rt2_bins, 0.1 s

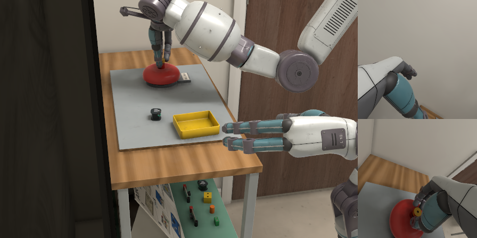R 612 -467 89, 0 1 -100, -50 -86 -1, 28, tips 21 33 154, 33 82 155, 9 82 155. L 627 240 243, 38 -86 -33, -92 -35 -16, 119, tips 21 13 152, 30 -130 154, 6 -130 154. Base. Camera 992 884 684, -27 -82 -51, -95 31 0

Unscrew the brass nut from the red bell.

0 128 128 128 128 128 128 203 128 131 128 129 126 128 128 126 128 128 128 128 128 128 128 0 128 128 128 128 128 128 128 128 128 128 128 128
